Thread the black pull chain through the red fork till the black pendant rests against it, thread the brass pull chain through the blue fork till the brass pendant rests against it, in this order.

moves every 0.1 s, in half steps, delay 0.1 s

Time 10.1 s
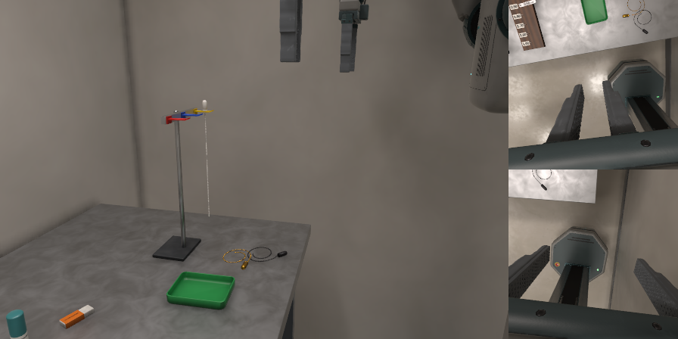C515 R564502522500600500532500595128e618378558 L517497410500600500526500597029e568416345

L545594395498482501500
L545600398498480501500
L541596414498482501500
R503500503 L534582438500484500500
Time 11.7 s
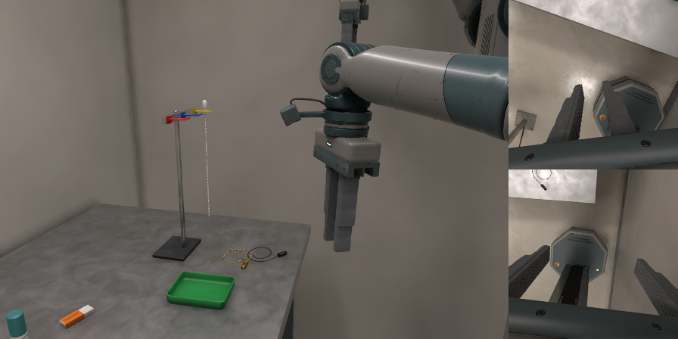C515 R564502522500600500532500595128e617378558 L534568390497600499476501597029e588505323

L492578619500480503500e438604588
L488572630500480503500e430592597
L484566638501480502500e424578602
L482560642501482502500e423568608
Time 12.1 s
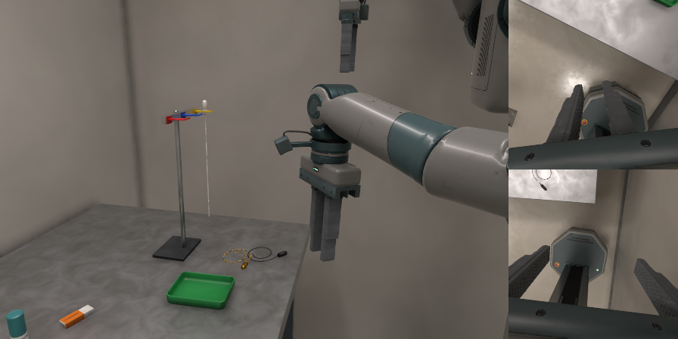C515 R564502522500600500532500595128e617378558 L531582410497600498464501593029e578525337

L481556643501484502500e422556613
R503498500 L479550644500486503500e422542616
L479546644500486503500e429538621
L478542646501486502500e431530624
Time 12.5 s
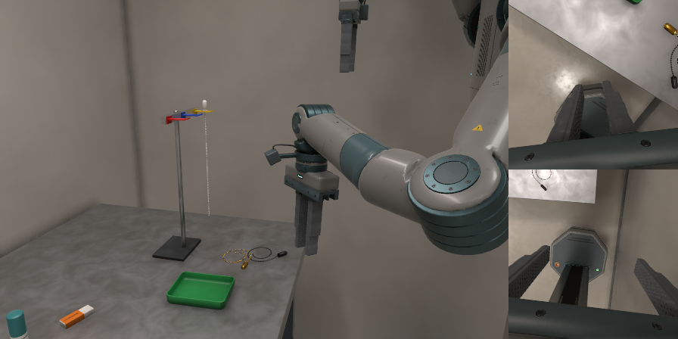C515 R564502522500600500532500595128e617378558 L527592435497600497455501589029e564535357

L478540646501486502500e444532630
L478536640501488502500e448522626
L481532630501490502500e453510619
L482526611501492502500e465506602
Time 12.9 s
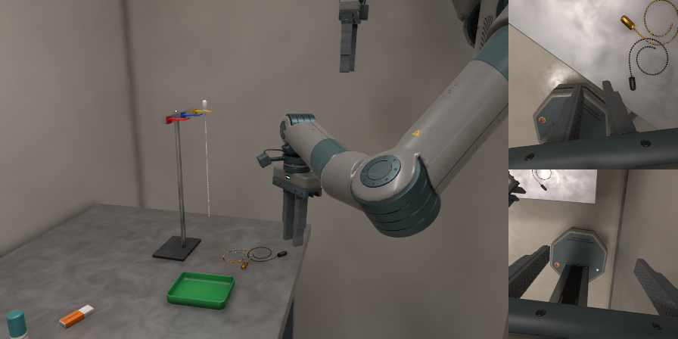C515 R564502522500600500532500595128e617378558 L523600460497600497448501585029e553541380

L486518590501492502500
L491512564
L496508542501496502500
L498502523
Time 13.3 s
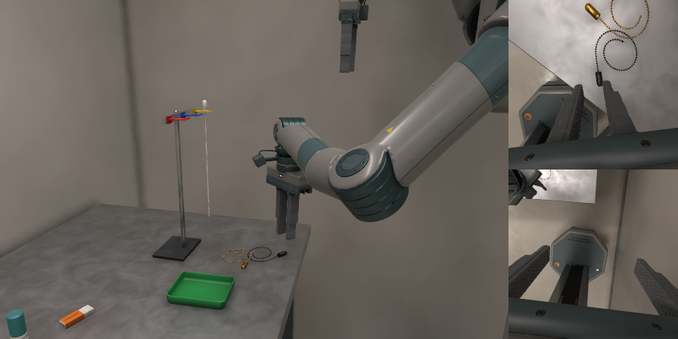C515 R564502522500600500532500595128e617378558 L520604475497600496444501583029e548542396

hold
L501498502501500502500
hold
L503500500
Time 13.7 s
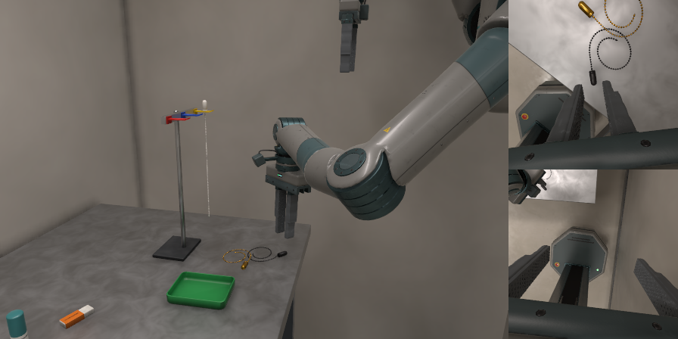C515 R564502522500600500532500595128e618378558 L520604477496600497444500583029e547542399

hold
hold
hold
L504496502
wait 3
L502504499
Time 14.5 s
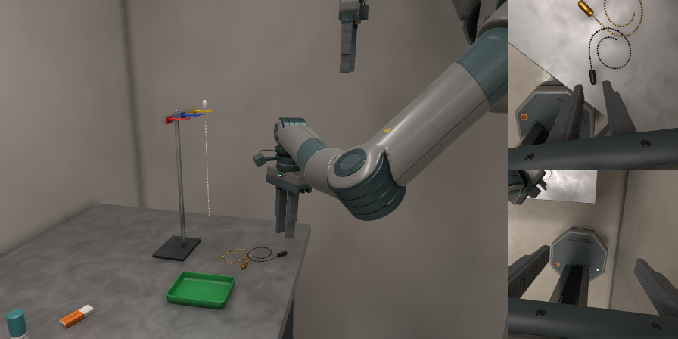C515 R564502522500600500532500595128e617378558 L520604477496600497444500583029e548543398

L502512499
L502528499
L502540499
L500550500
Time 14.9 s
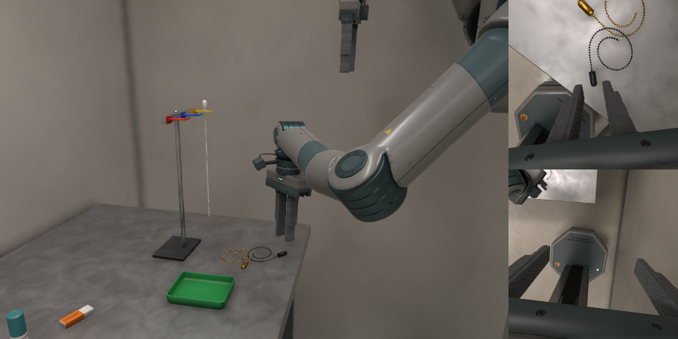C515 R564502522500600500532500595128e617378558 L520606477496600497444500583029e548543398

L499550498
L499544498
L502534499
L503522500
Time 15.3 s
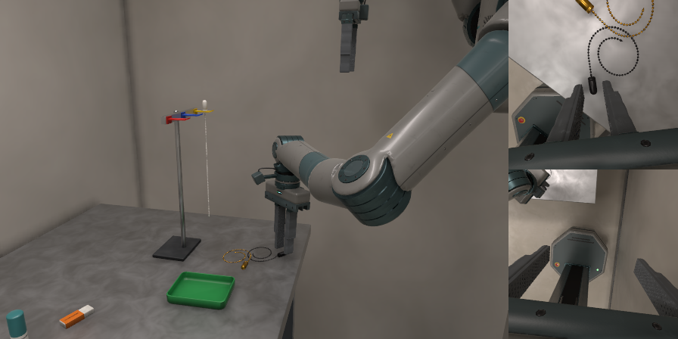C515 R564502522500600500532500595128e617378558 L519616477496600497444500583029e550545399

L503512500
hold
hold
hold
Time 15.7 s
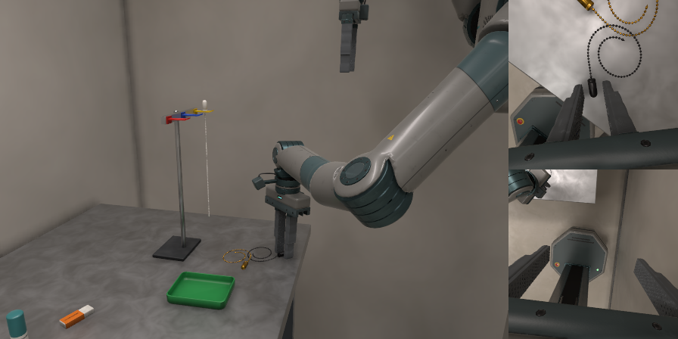C515 R564502522500600500532500595128e617378558 L519618477496600497444500583029e551546399

L502498499500500503471
hold
L502498499500500500500
hold
hold
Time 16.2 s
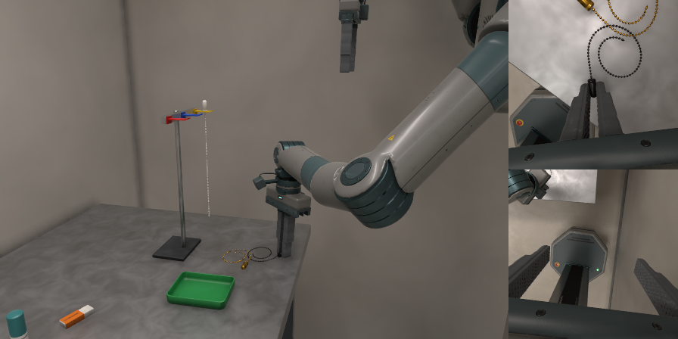C515 R564502522500600500532500595128e617378558 L519618477495600497444500583010e551546399

hold
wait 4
L502490499
L500482500500498500500
L497470500503494497500
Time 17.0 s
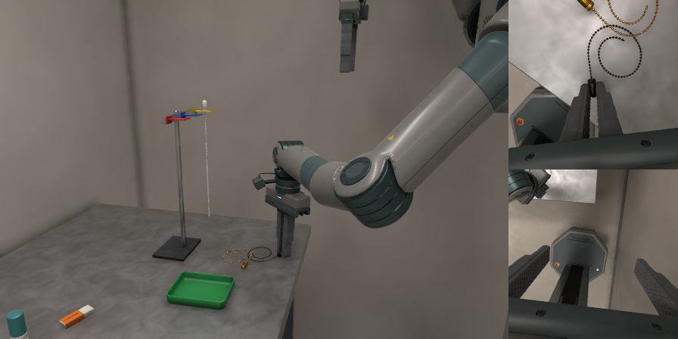C515 R564502522500600500532500595128e617378558 L519618477496600497444500583010e551546399

L496454501505490496500e493494498
L493432501506484492500
L503500500495500497500
hold
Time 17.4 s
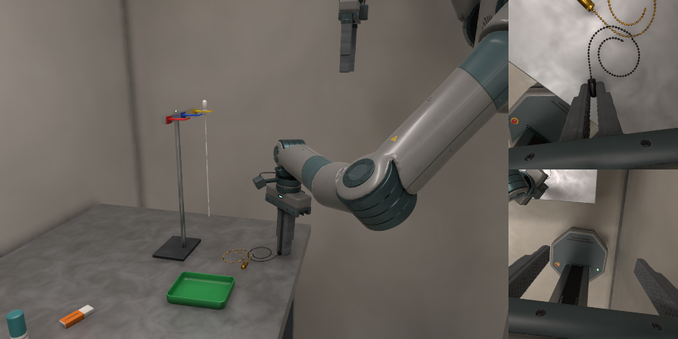C515 R564502522500600500532500595128e618378558 L519617477495600501443496582010e552546396

L503498497500500500500
hold
hold
hold
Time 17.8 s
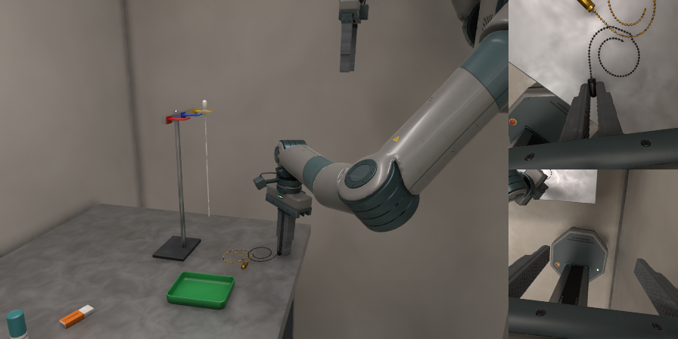C515 R564502522500600500532500595128e618378558 L519617477494600503443495582010e552546395

hold
hold
hold
hold
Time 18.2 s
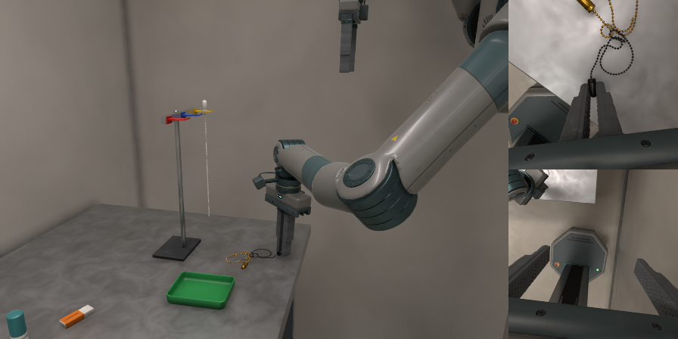C515 R564502522500600500532500595128e617378558 L519617477495600501443496582010e552546396

L504492499496500498504
L504484499493498495500
L501470502496494493500
L498458501501490492500
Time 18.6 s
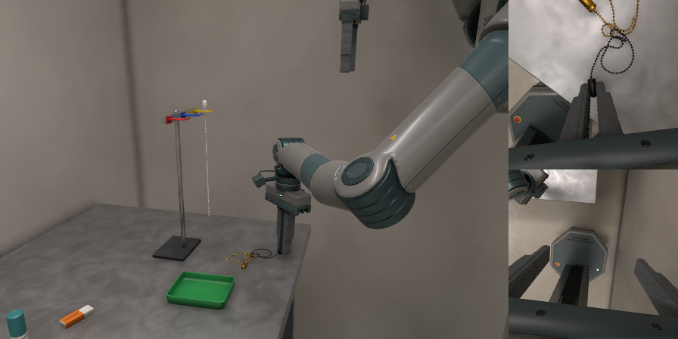C515 R564502522500600500532500595128e617378558 L519616477496600500443498582011e551546397

L494442502507484489500
L493430501510480487500
L490416500513472484500
L486404499516468482500e486480486
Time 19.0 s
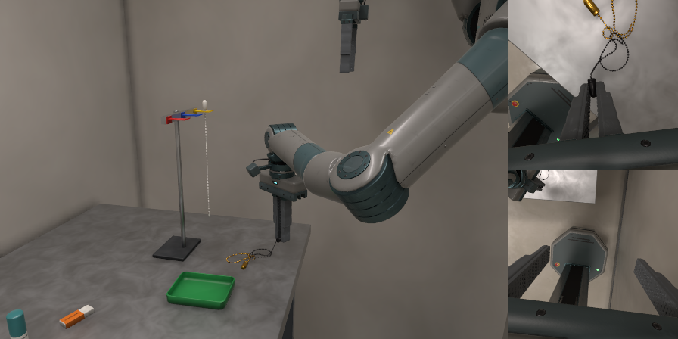C515 R564502522500600500532500595128e617378558 L518605477503600503435500576011e548543397

L480390501522462479500e488480479
L479382499528456477500e491480474
L472376497532452476500e495480465
L469376494536450478500
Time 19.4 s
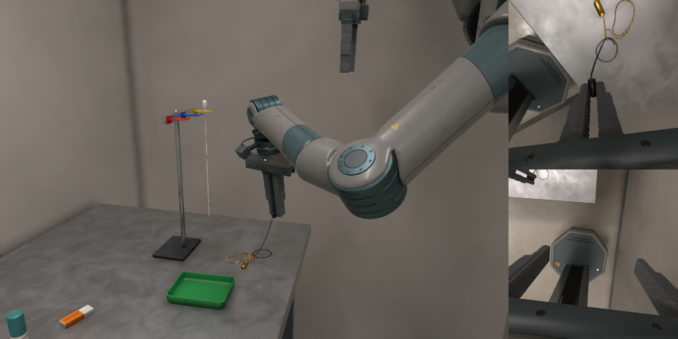C515 R564502522500600500532500595128e618378558 L514586477513597519418500558011e546539392

L466380494539450481500
L464384491540448482500
L460386489543448486500
L456392487545448489500e530508452
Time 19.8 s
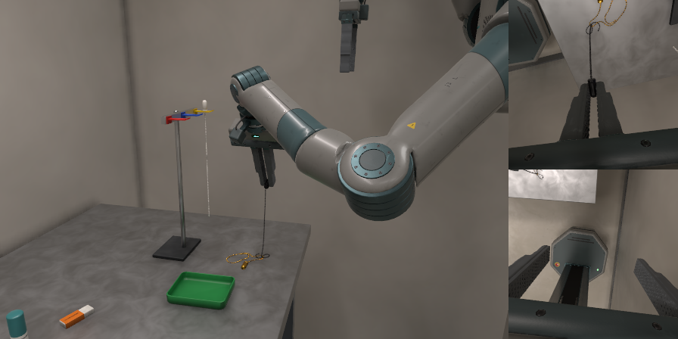C515 R564502522500600500532500595128e617378558 L508566475514588545405500530011e547537384

L452398485546450493500e537516454
L449402485549450496500e544524459
L446406482547450500500
L444412479548450505500
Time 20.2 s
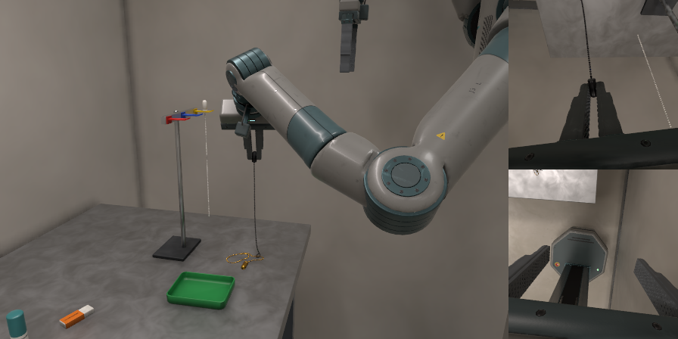C515 R564502522500600500532500595128e617378558 L499548473500572570400500499011e553538375

L441418479548450507500
L438424476549450512500
L434430474547452516500
L434436474545452517500e563562523
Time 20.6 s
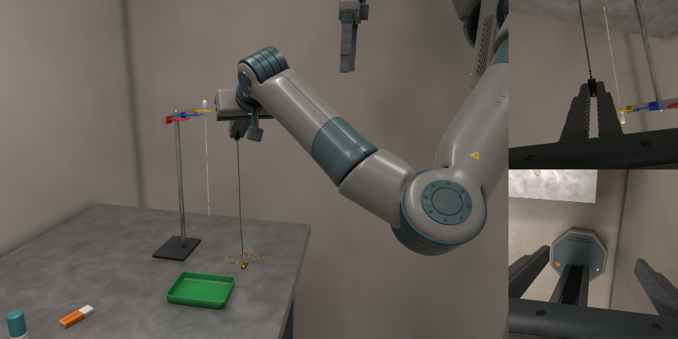C515 R564502522500600500532500595128e617378558 L488534468474549583405500470011e563544370

L437444474542456520500
L441454476538460521500
L448462478531464521500
L456468482525468518500
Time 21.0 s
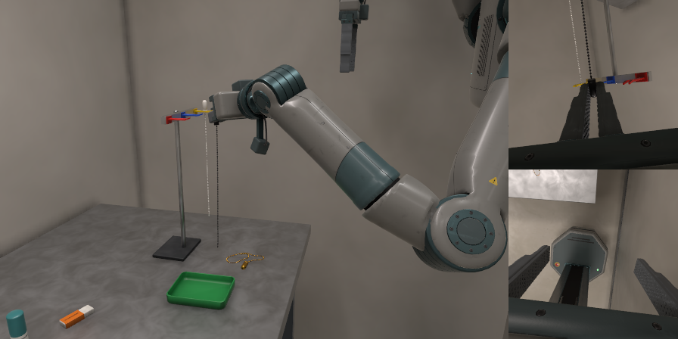C515 R564502522500600500532500595128e617378558 L477524463449524582415500447011e573554374

L466474484520474515500
L473480486516480513500
L480486491512486511500
L488490495
